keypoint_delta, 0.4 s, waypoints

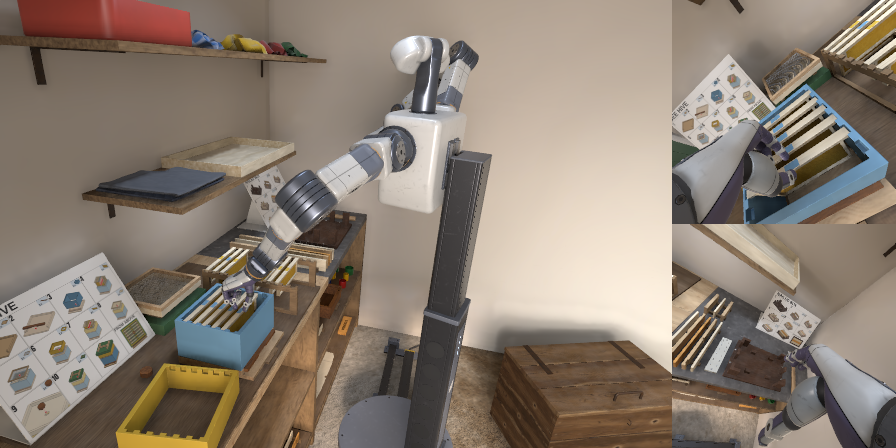R 188 373 1833, 0 100 0, -86 0 51, 96, tips 15 -12 123, 21 106 124, 4 106 125, -13 107 122, -28 104 102. L -246 668 1027, 0 100 0, 96 0 -28, 7, tips 15 -32 125, 15 -63 126, 7 -44 69, -10 -41 62, -21 -40 56. Base. Camera 835, 2 36 93, 100 -5 0

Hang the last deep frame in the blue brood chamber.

R500500500 L488467541504500499496500501t500500500i500500500m500500503r500500503l500501503 B500500500
